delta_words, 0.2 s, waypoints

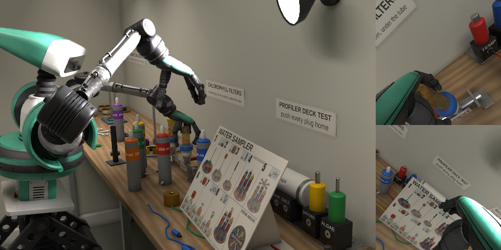R -36 237 1268, 0 100 0, 91 0 41, 96, tips 15 -12 123, 21 106 124, 4 106 125, -13 107 122, -28 104 102. L -28 488 1752, 0 100 0, -93 0 -36, 58, tips 15 -10 124, 24 -83 125, 7 -83 125, -10 -40 66, -21 -39 59. Base. Camera 623, -1 23 97, 100 4 0

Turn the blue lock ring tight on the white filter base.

R up 1 tipaway 0 L up 1 near 2 ccw 51 open 1t500501500i500500501m500499500r500500500l500500500 B500499500
